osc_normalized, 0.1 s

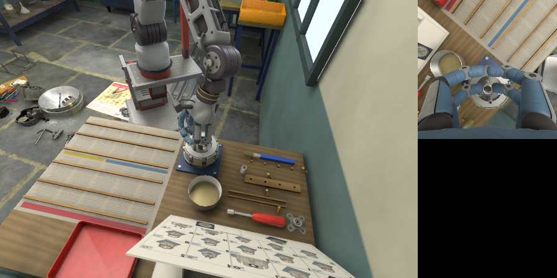R 849 -38 143, 4 -36 -93, -99 -10 0, 2, tips 18 -11 128, 18 7 127, -18 15 130, -18 -15 130. Camera 1223 -175 626, -56 31 -77, 43 90 5

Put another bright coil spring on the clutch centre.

[-0.002, -0.002, -0.011, 0.006, 0.003, 0.012, 0.97, 0.000, 0.000, 0.000, 0.000, 0.000, 0.000, 0.000, 0.000, 0.000, 0.000, 0.000, 0.000]
